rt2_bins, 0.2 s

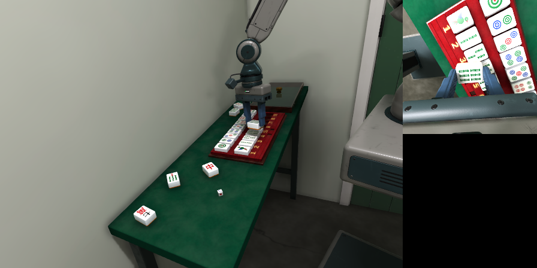R 471 82 85, -9 7 -99, 99 -7 -10, 45. Camera 52 693 421, 68 -59 -44, -70 -70 -14

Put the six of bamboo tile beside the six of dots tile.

0 147 90 120 135 127 166 171
